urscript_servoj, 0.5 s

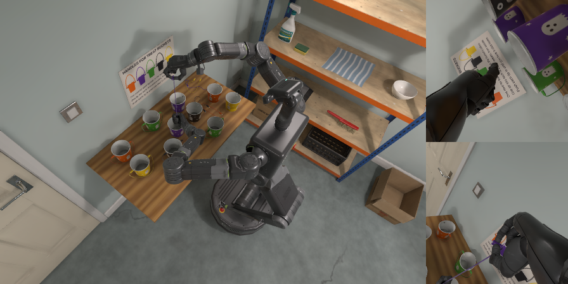R joints 126 4 -85 66 88 -63 36, 533 139 1321, 25 18 -95, 78 55 31, 0, tips 18 36 106, 19 54 108, 6 45 62, -10 43 56, -22 42 51. L joints 88 43 -115 117 -19 -70 27, 565 173 993, 86 50 -12, -50 87 0, 0, tips 54 -100 77, 21 -42 63, 5 -40 64, -10 -37 59, -24 -37 55. Torso joints 304. Base. Camera -79 730 2143, 26 -45 -85, -80 -60 7
servoj([2.1924, 0.0642, -1.4801, 1.1538, 1.5425, -1.0970, 0.6327]) # right
rq_move(255) # right
set_thumb([0.018, 0.036, 0.106]) # right
set_index([0.019, 0.054, 0.108]) # right
set_middle([0.006, 0.045, 0.062]) # right
set_ring([-0.010, 0.043, 0.056]) # right
set_little([-0.022, 0.042, 0.051]) # right
servoj([1.5320, 0.7487, -2.0106, 2.0439, -0.3268, -1.2303, 0.4678]) # left
rq_move(255) # left
set_thumb([0.054, -0.100, 0.077]) # left
set_index([0.021, -0.042, 0.063]) # left
set_middle([0.005, -0.040, 0.064]) # left
set_ring([-0.010, -0.037, 0.059]) # left
set_little([-0.024, -0.037, 0.055]) # left
set_torso([0.304])
set_base([0.000, 0.000, 0.0000])

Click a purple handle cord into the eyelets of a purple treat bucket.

rq_move(254) # right
set_thumb([0.018, 0.049, 0.099]) # right
set_index([0.022, 0.039, 0.097]) # right
rq_move(254) # left
set_thumb([0.055, -0.100, 0.078]) # left
set_index([0.021, -0.043, 0.063]) # left
set_ring([-0.010, -0.038, 0.058]) # left
set_base([0.000, 0.000, -0.0002])
